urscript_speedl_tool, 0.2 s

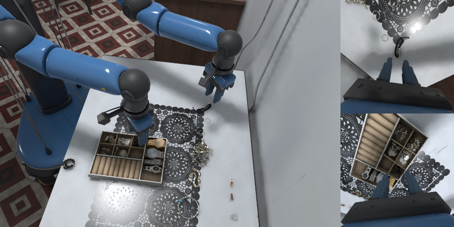R -56 680 406, 0 100 0, -57 0 82, 46. L 191 688 578, 0 100 0, -59 0 81, 30. Camera 745, 5 81 58, 100 -6 0

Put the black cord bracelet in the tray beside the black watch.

speedl(in_tool([0.083, 0.021, 0.002, -0.01, 0.00, 0.02]), a=5) # right
rq_move(132) # right
speedl(in_tool([-0.001, -0.002, 0.070, 0.00, 0.00, -0.13]), a=5) # left
rq_move(174) # left
